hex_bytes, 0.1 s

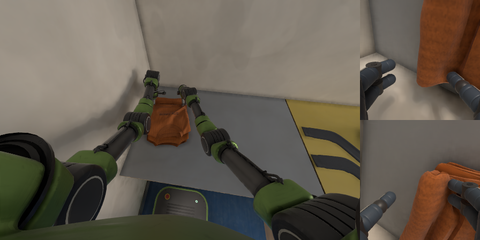R 13 727 688, -10 94 34, 31 35 -88, 74, tips 0 -44 145, 12 47 146, -12 47 146. L -196 723 698, -13 86 50, -7 49 -87, 73, tips 0 47 145, 12 -43 147, -12 -42 147. Base. Head 8 56. Camera 814, 0 83 56, 100 0 0

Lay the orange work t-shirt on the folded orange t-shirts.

8147DA7E88137FE7BE6FE8008008008008008008007F280080A7DA7F482D7FF7FD6F08007EA800800800800800800800800800800800800
